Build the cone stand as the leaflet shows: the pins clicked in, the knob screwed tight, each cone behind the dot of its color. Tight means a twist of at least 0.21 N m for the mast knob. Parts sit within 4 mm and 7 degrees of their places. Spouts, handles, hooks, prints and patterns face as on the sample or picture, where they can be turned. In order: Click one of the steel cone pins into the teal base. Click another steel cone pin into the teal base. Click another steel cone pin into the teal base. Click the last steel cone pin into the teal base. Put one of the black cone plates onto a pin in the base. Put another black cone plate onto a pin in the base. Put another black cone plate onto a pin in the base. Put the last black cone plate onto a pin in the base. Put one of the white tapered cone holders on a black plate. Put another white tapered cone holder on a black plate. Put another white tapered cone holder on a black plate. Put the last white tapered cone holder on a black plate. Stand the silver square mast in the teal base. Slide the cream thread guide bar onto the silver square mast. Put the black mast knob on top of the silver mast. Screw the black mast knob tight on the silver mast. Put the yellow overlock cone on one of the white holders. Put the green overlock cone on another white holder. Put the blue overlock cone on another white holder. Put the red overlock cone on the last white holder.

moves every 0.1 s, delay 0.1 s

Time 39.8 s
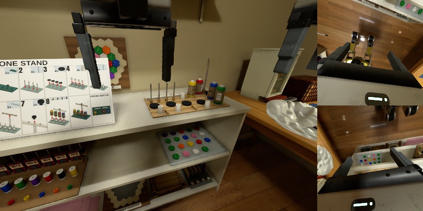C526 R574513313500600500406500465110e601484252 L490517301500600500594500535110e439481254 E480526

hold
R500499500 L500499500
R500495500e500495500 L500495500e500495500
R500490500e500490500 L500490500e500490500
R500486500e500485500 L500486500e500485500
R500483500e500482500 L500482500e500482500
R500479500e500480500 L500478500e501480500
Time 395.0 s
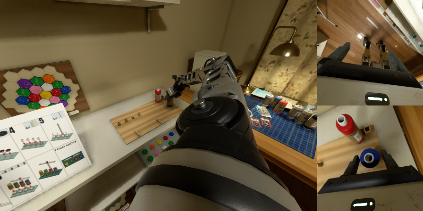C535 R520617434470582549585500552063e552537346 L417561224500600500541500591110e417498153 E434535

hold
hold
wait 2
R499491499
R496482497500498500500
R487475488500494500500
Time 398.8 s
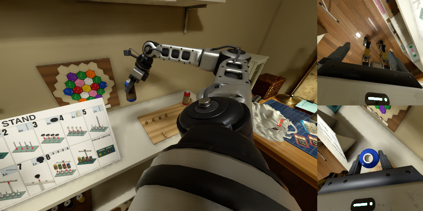C536 R463571381443582505509500600047e557531344 L417561224500600500541500591110e417498152 E434535

B539503575
B540503577
B540503577
B539502575
B537502572
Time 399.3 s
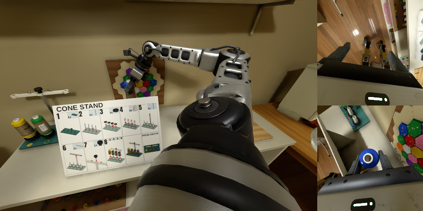C536 R462571381443582505509500600047e552531346 L417561224500600500541500591110e417498151 E434535

B535502567
B532502560
B528502553
B523501545
B518501535
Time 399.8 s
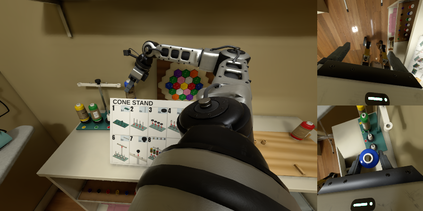C536 R463571381443582505509500600047e557531344 L417561224500600500541500591110e417498152 E434535

R502499500 B513500524
B507500514
R503500500 L501500501
hold
R501499500
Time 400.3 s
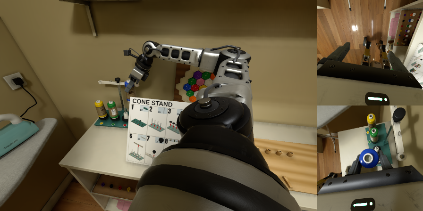C535 R463571381443582506509500600047e558530343 L417562224500600500541500591110e417498153 E434535

hold
hold
hold
hold
R502507505
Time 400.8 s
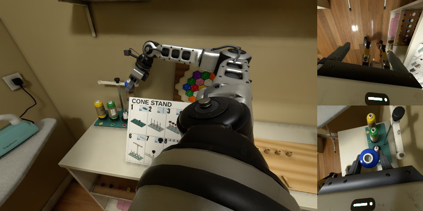C535 R463571381443582505509500600047e558530344 L417561224500600500541500591110e417498153 E434535

R504515510
R505520513
R505521514
R504518510
R502512504
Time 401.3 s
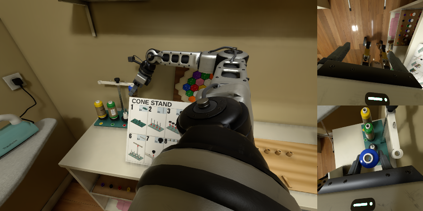C535 R465581387443582505509500600047e557531344 L417561224500600500541500591110e417498153 E434535

R501509501
R500507500
R500507500
R500507500
R500507499
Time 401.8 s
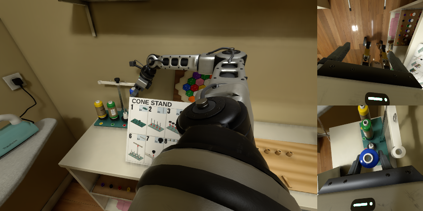C535 R465585388443582505509500600047e556531344 L417561224500600500541500591110e417498153 E434535

R500506499
R500506500
R500508500
R500515500
R500521500
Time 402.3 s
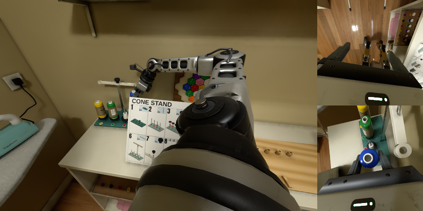C535 R465591388443582505509500600047e555532345 L417561224500600500541500591110e417498153 E434535

R501527500
R501531500
R500530500
R500524500
R500516500
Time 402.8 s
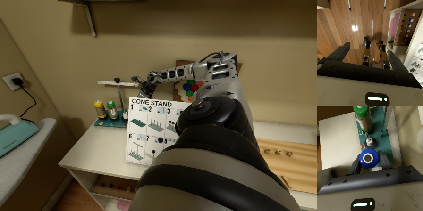C535 R465606388443582505509500600047e552534346 L417561224500600500541500591110e417498153 E434535

R500511500
R500505500
hold
hold
R500500500500500500510
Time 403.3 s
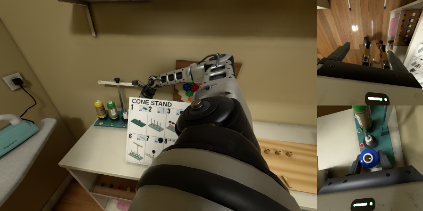C535 R465609388443582506509500600047e551535347 L417561224500600500541500591110e417498153 E434535

hold
hold
hold
R500495500
R500486500
R500475500
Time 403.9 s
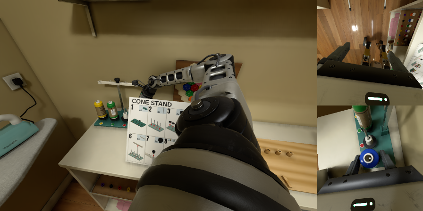C535 R465607388443582505509500600057e552534346 L417561224500600500541500591110e417498153 E434535

R501467500
R508467501500502499500
R521473504500506499500
R534481507500510499508e525486484
R543488508499513499500
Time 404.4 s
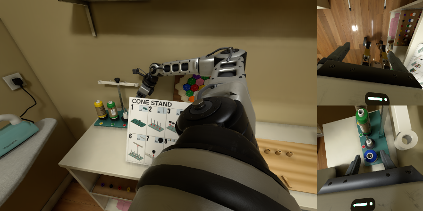C535 R472591389444582509516499599059e561528341 L417562224500600500541500591110e417498153 E434535

R546493508499514498500
R543495508499513498500
R535495507499510499500
R525497504499507499500
R514499503500504499500
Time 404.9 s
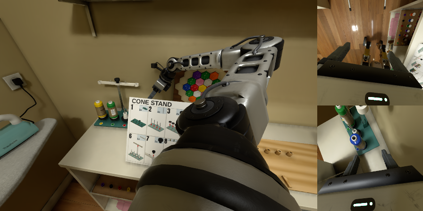C535 R494588393450584520538500593065e571521332 L417561224500600500541500591110e417498153 E434535

hold
hold
hold
B497500498
B490500492
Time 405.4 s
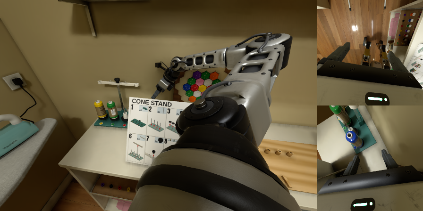C536 R496588393451584521540500592065e571520332 L418562224500600500541500591110e417498153 E434535

B480500484
B469501476
R503499500 L502499500 B459501469
B451502463
B445502458
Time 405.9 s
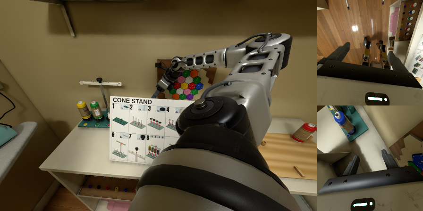C536 R497588394451584521540500592065e571520332 L417562225500600500541500591110e417498153 E434535

R501499499 B440502453
R501499499500501500500 B436503450
B435503450
B435503450
B437503451
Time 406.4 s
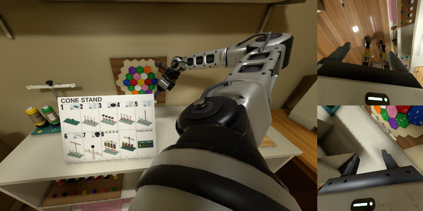C535 R497587393451584522541500591065e571520332 L417561225500600500541500591110e417498153 E434535

B440503454
B446502458
B453502463
B461502469
R498501500 B470501477
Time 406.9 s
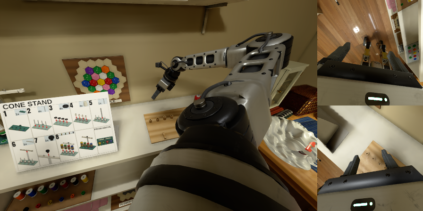C535 R496587393451584522541500591065e571520332 L417561224500600500541500591110e417498153 E434535

B480500485
R497501501 B491500493
hold
L498501500
R500500500
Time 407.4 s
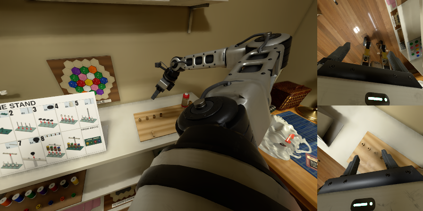C535 R496587394451584522541500591065e571520332 L417561224500600500541500591110e417498153 E434535

hold
hold
hold
R506501504500503500500
R513503510500507499500
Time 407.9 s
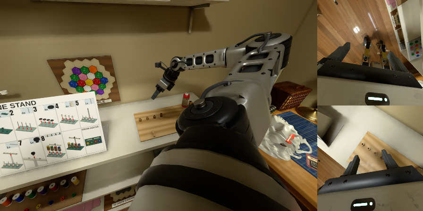C535 R497588394452584523542500591065e571520332 L417562224500600500541500591110e417498153 E434535

R521505516499511499500
R527506521499514498500
R531506524499516498500
R532507524499517498500
R532507524499517498500
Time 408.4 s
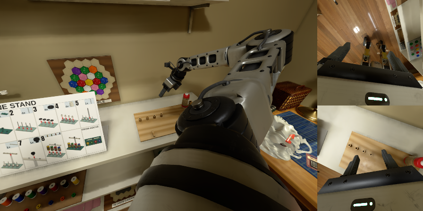C535 R512591406462586533565500576065e571518332 L417561224500600500541500591110e417498153 E434535

R533507524498517498500
R533507524498517499500
R533507524499517499500
R533506524499517498500
R532507523498517498500e493509508
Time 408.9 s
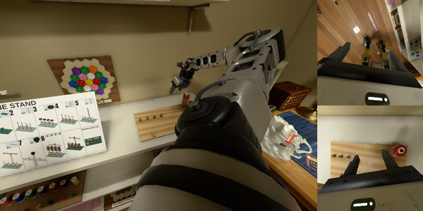C535 R530595419476589540586500551065e567519335 L417561224500600500541500591110e417498153 E434535

R532507523498517499500
R532507523498516499500
R530508520498515499500
R525510517499513499500
R517511512499509499500
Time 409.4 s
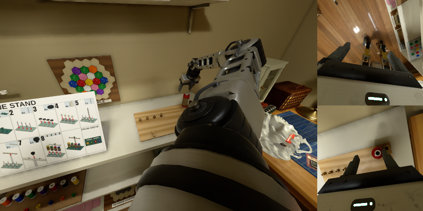C535 R547599431490590542597500524065e562525340 L417561224500600500541500591110e417498153 E434535

R509511507500505499500
R504507503
R501502501500501500500
hold
R500500500
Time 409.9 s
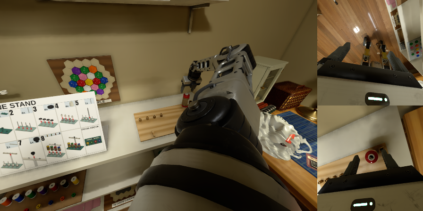C535 R549602433492591541598500519065e560528342 L417561224500600500541500591110e417498153 E434535

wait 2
R500507499
R501515499
R500521500
R500524500
R500523500
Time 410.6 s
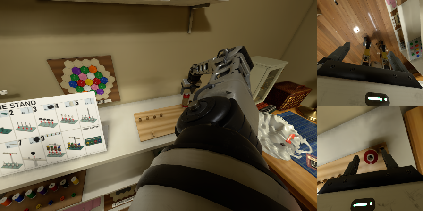C535 R550608432492591541598500519065e558530343 L417561224500600500541500591110e417498153 E434535

R500519500
R500513500
R500508501
R500505500
hold
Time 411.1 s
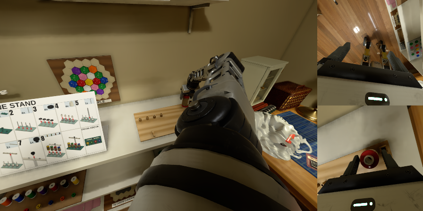C535 R549617433492591542598500519065e554535345 L417561224500600500541500591110e417498153 E434535

hold
R500499500500500500478
hold
R500500500
hold
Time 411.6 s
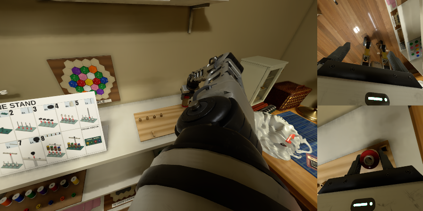C535 R550617433492591542598500519047e555535345 L417561224500600500541500591110e417498153 E434535

hold
hold
R499491499500499500500
R496481496500498500500
R488473488500494500500
R479469481500489500500
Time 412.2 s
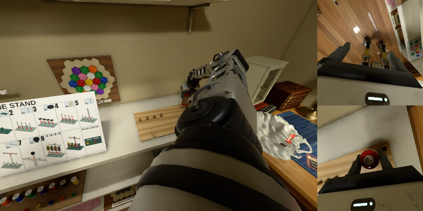C535 R547610430491591541597500523047e559529343 L417561224500600500541500591110e417498153 E434535

R473469476500487500500
R469472473500486501500e518478483
R469473472500485501500e516482484
R469473472499484500500e513485485
R469473472499484500500
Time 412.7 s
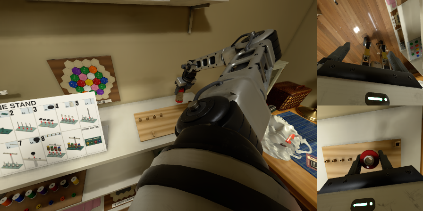C535 R533596417481590538589499546047e567519335 L417562224500600500541500591110e417498153 E434535

R469473472500485501500
R469473472500485500500
R469473472499485500500
R469474472499485500500
R470474472500485501500
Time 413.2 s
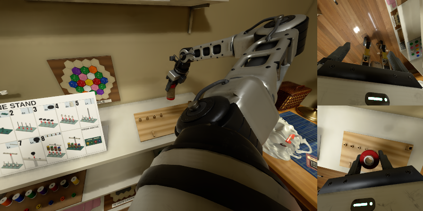C535 R514579400470591530570499572047e572511327 L417562224500600500541500591110e417498153 E434535

R472476474500486501500
R476478478499488500500
R482484484499491500500
R488490489500494500500
R495495495
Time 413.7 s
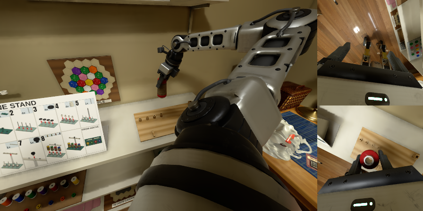C535 R502569389465591523554499584047e572509326 L417562224500600500541500591110e417498153 E434535

R499499498
hold
hold
hold
B505500504
B514500512
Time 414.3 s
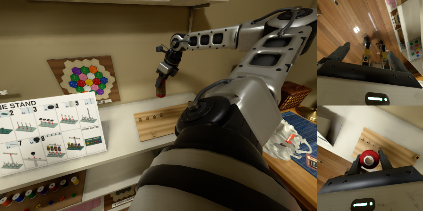C535 R502569388465591523554499584047e572509326 L417562224500600500541500591110e417498153 E434535

B523500520
R497501501 B532501528
B540502535
R498499500 B547502541
B553502547
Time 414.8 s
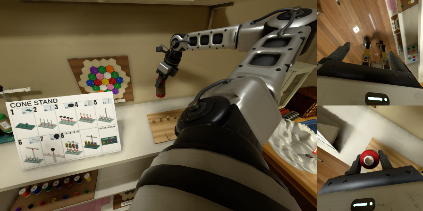C535 R502569389465591523554500584047e567509328 L417561224500600500541500591110e415498152 E434535

L499500499 B558502552
R499500500 B563503556
B566504558
R499500500500499500500 L499501500 B567504559
B567504559
